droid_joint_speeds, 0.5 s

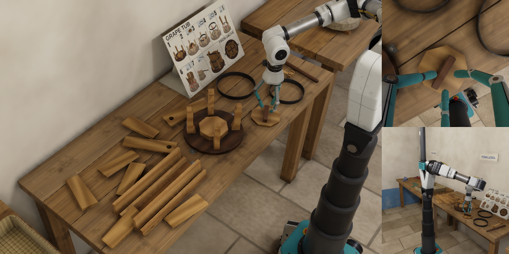R joints 65 47 -94 98 -111 71 27, 441 -171 67, 0 0 -100, -88 -47 0, 39, tips 0 -26 200, 23 13 200, -23 13 200. Torso joints 522. Base. Camera -275 1189 1459, 45 -54 -71, -77 -64 0

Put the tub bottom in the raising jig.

[-0.09, -0.06, -0.02, -0.13, -0.06, -0.10, -0.03, 0.77, 0.000, 0.000, 0.000, 0.000, 0.000, 0.000, 0.000, 0.000, 0.000, 0.000, 0.000, 0.000, 0.000]
